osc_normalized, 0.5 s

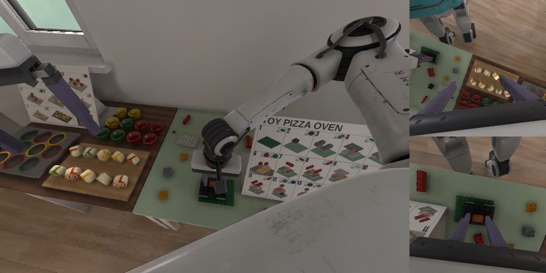R 307 -119 53, 0 0 -100, 46 89 0, 44. L 418 201 317, 0 0 -100, 0 100 0, 128. Base. Head -20 50. Camera 142 -26 533, 61 -22 -77, -34 -94 0

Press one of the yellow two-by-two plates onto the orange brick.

[-0.001, 0.000, 0.113, 0.000, 0.000, 0.000, 0.31, 0.000, 0.000, 0.000, 0.000, 0.000, 0.000, -1.00, 0.000, 0.000, 0.000, 0.000, 0.000]
